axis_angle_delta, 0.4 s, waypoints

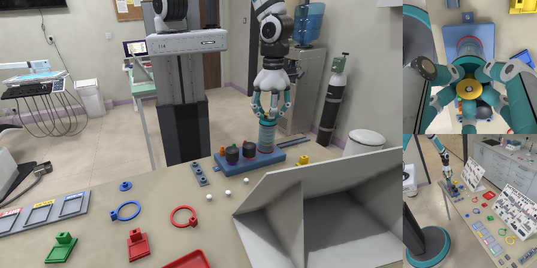R 457 282 1030, 0 0 -100, 70 -72 0, 30, tips 0 -24 146, 21 -6 145, 12 18 144, -15 18 145, -24 -7 146. Base. Camera 1064 8 1319, -87 7 -48, 12 99 -7

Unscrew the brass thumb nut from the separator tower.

rotation: 0.00 0.00 -1.00 47.8; gripper: 3.0; thumb: 0.0 0.1 0.0; index: -0.2 0.1 -0.1; middle: 0.0 0.0 0.0; ring: -0.1 0.1 0.0; little: 0.0 0.0 0.0
base: 0.0 0.0 0.0
